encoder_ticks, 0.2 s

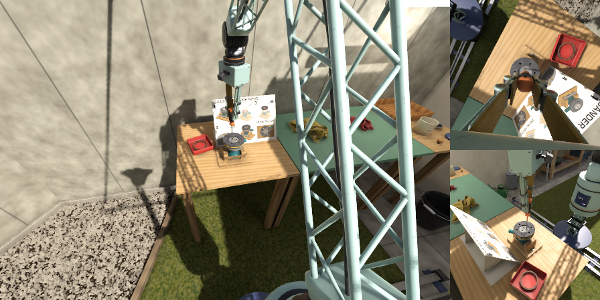R joints -1 33 93 0 54 -114, 828 10 314, 0 0 -100, 91 42 0, 31. Torso joints 162. Base. Camera 62 195 778, 73 -14 -67, -19 -98 0
2039,2423,3104,2044,2667,753,31,162,0,0,2048

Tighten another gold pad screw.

2039,2422,3104,2045,2667,748,1,162,0,0,2048
